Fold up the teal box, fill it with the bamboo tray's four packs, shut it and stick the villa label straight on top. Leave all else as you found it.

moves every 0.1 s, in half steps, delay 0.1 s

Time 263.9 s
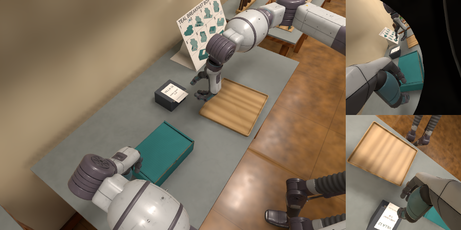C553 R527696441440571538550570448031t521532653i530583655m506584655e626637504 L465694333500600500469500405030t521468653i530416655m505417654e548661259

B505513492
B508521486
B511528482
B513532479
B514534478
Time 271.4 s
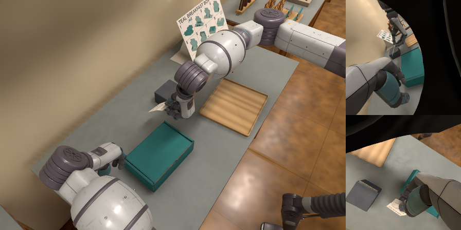C553 R496689406440561551546579459000t522548653i530565654m505564654e592636466 L450694336500600500457500409030t521468653i530416655m505417654e523661253

R465498389
R466500392
R473504397e437500425
R482510407
R502520431
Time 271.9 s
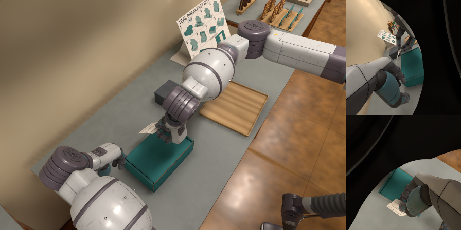C553 R488690379440562551546579459000t522548653i530565654m505564654e574638447 L450694336500600500457500409030t521468653i530416655m505417654e523661253

R518528458
R518520484
hold
hold
hold
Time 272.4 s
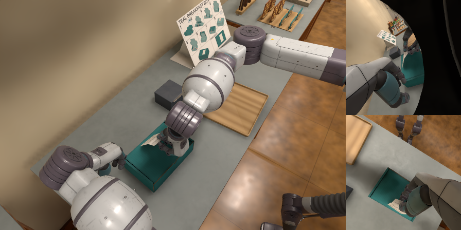C553 R490694372439561551546579459000t522548653i530565654m505564654e570640441 L450694337500600500457500409030t521468653i530416655m505417654e523661253

hold
R501512503 L507504525500504500500
R503524503498502499500 L514506554500508500500
R506530501497502497500 L524510585500514500500
R510528498496500494500 L530512596500516500500
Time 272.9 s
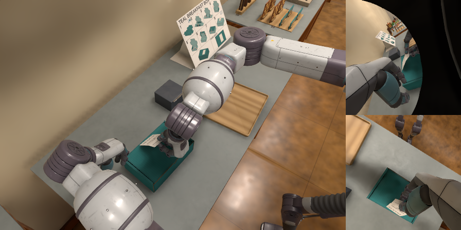C553 R490696371440562551546579459000t522548653i530565654m505564654e570641442 L451695341500600500455500411030t521468653i530416655m505417654e522661256

R513526490494498493500 L542514599500514500500
R514524489492500492500 L553514593498510499500e501512548
R515524487492500492500 L565516585498506499500e505518535
R514526489494500493500 L573518582499506497500e510524528
R511526490494500493500 L576520577499504497500e510528526
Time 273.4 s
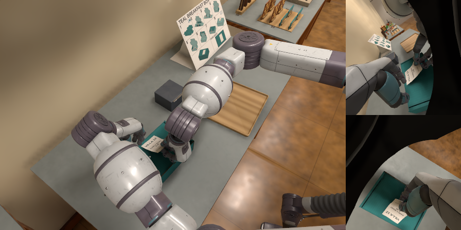C553 R494704369444568547551573455000t522548653i530565654m505564654e571646441 L465699367501600498446499416030t521468653i530416655m505417654e522664270

R510526491494500493500 L574526571499504497500e510530526
R506516496496500494500 L558536547499502497500e512532512
R503506499 L541546522e513532499
L524548500
L511542494
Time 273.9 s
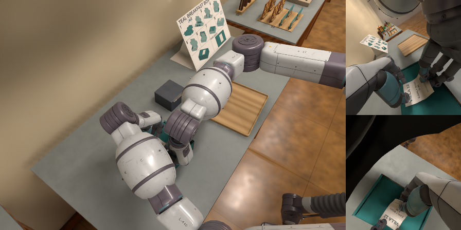C553 R495708368447572545554569452000t522548653i530565654m505564654e571649441 L480707379502600497444499417030t521468653i530416655m505417654e525671275

L505536493
L503526499
L500514500
hold
Lm500499501
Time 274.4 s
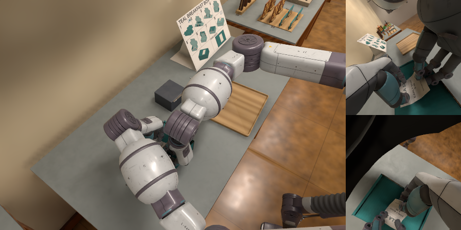C553 R495708368447572545554570452000t522548653i530565654m505564654e571649441 L481713378502600498444499417030t521468653i530416655m506417654e527675273

hold
Lm500498501
L500508500
Rt500509498i499496498 L500512500m501498501
hold
